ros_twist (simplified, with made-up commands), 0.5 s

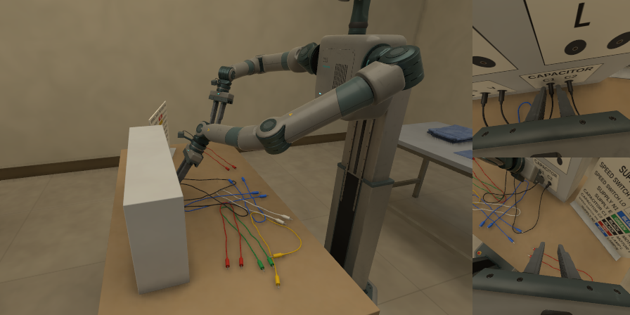R 494 -419 245, 31 18 -93, 50 -87 0, 34. L 735 -167 79, 55 0 -84, 0 -100 0, 26. Base. Camera 825 902 646, -30 -87 -40, -95 32 1

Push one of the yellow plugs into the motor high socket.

right_twist: {linear: {x: 0.000, y: 0.000, z: 0.000}, angular: {x: 0.00, y: 0.00, z: 0.00}}
right_gripper: {position: 0.034}
left_twist: {linear: {x: -0.176, y: 0.020, z: 0.089}, angular: {x: 0.00, y: 0.00, z: 0.00}}
left_gripper: {position: 0.026}
cmd_vel: {linear: {x: 0.000, y: 0.000}, angular: {z: 0.000}}
